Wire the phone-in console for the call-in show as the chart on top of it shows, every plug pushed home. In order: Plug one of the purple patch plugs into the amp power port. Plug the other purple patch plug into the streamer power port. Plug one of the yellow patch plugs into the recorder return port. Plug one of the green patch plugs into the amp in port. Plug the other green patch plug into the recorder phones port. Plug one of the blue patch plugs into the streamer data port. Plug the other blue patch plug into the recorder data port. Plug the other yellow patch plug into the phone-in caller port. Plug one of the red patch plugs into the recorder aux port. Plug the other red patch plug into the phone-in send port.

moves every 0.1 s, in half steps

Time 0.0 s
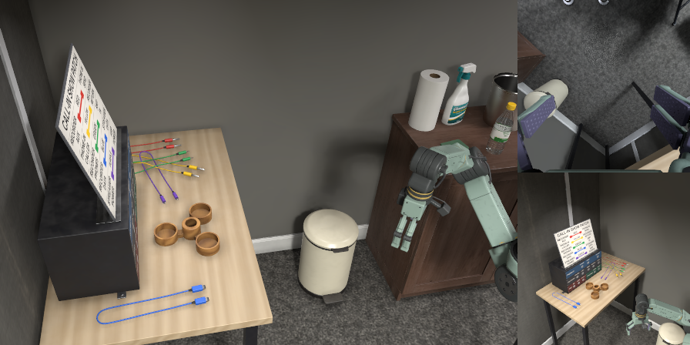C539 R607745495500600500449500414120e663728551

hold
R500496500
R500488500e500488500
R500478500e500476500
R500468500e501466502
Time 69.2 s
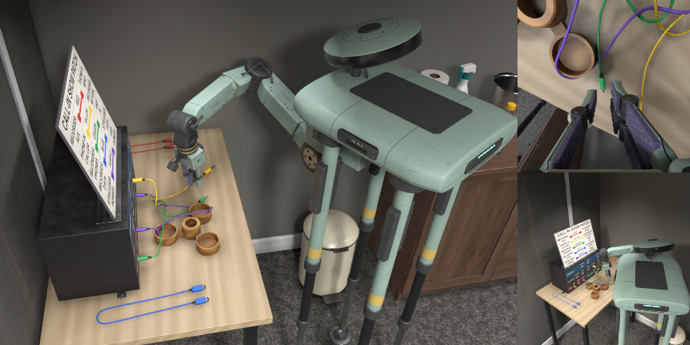C539 R453762566510599511424500565019e500698632

hold
hold
R504526500500482500507
R508556499500464500500
R510576498500464500500
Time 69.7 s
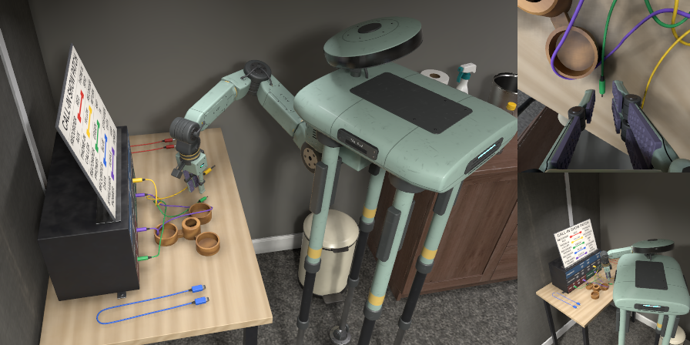C539 R454769566508599513415500553026e500701632

R508582499500470500500
R504566500500482500500
R504548499
R502522499
R500506500501500502474
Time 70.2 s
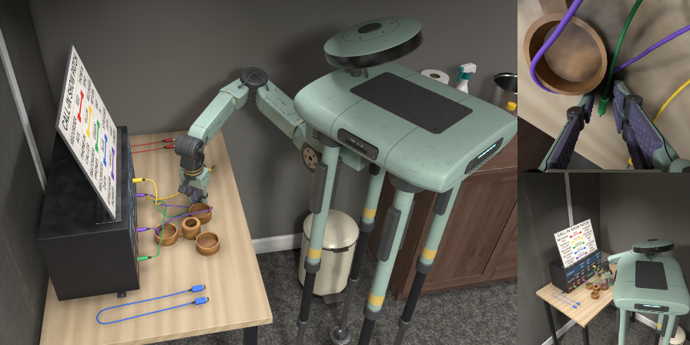C539 R455782566507599514410500543026e498708633

hold
hold
hold
R504504499499500498500
hold
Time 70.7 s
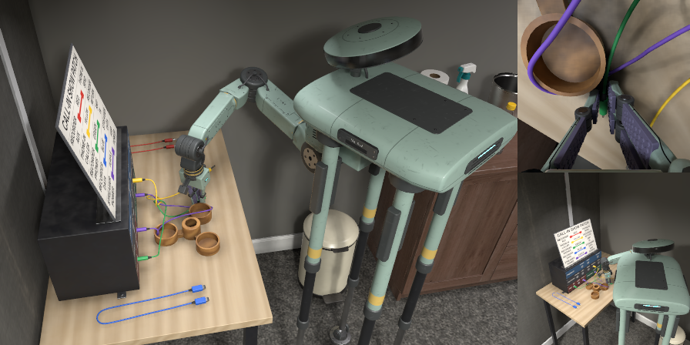C539 R455782566506599515410499543011e498708633

hold
hold
hold
hold
R495478504
R489454504499496498500
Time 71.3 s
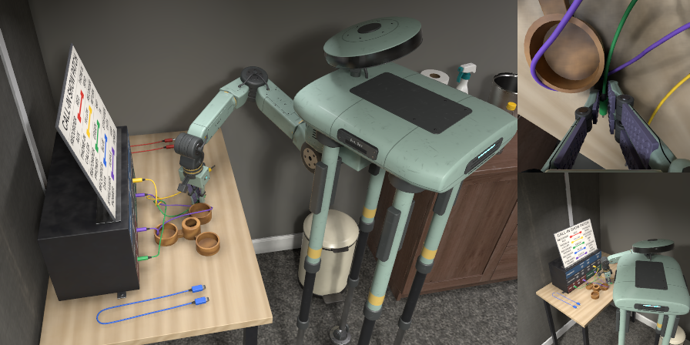C539 R455780566506599514410500543010e498708633

R484434493504478499500
R484426476507458497500
R487430458512438497500
R492442447513426499500
R493446440513420501500
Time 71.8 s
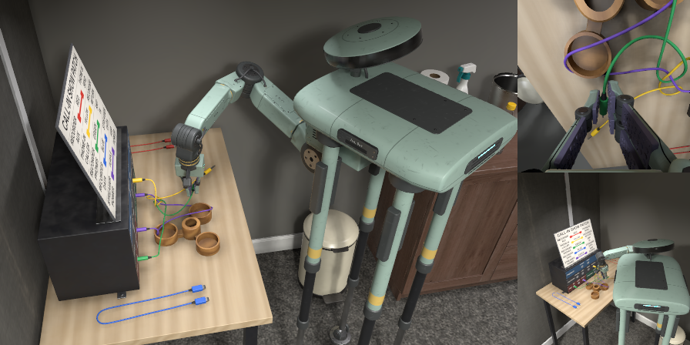C539 R451761557498597524400499494010e493699625

R493448438513418501500
R488456438512420502500
R483462431508418503500
R477470425506418504500
R470478424503418503500
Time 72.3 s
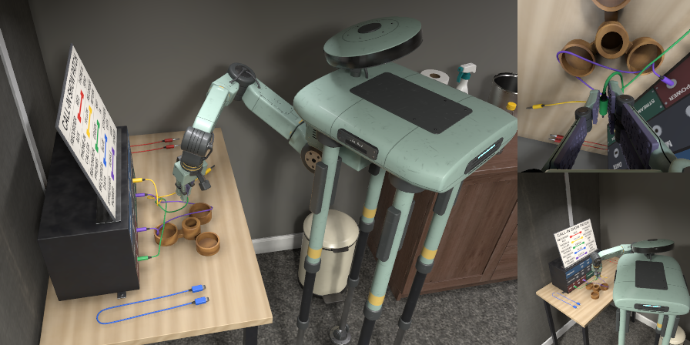C539 R447751539477595523431501427010e485695613

R464486422500418500500e470526473
R463490418498418501500e470530473
R462492416498418501500
R462492416498418501500
R462504427498428501500
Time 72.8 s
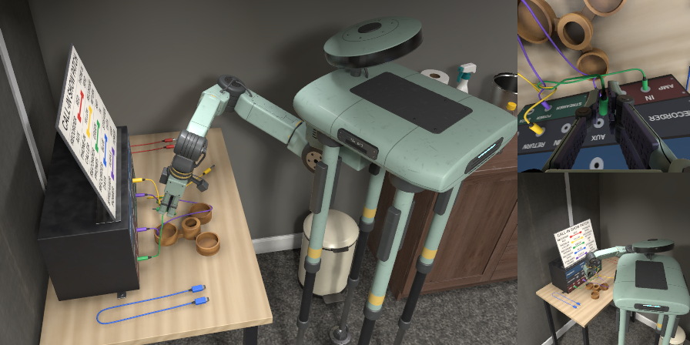C539 R437749517468595501500501400010e478701604

R460518438498442501500
R463534461498466501500
R468542480498486501500
R483530496
hold
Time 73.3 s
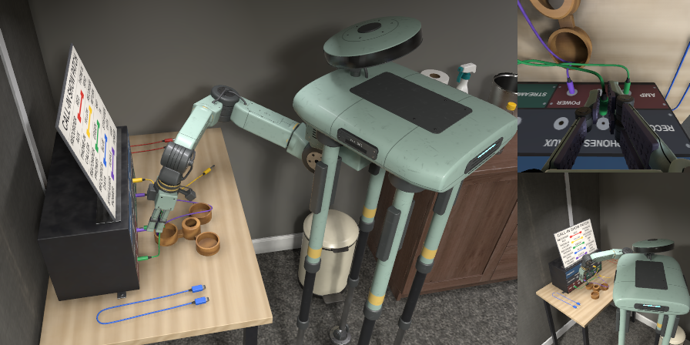C539 R429756510468595493521500402010e474708600

R500500500500500500500
hold
hold
R490498497
R481496495
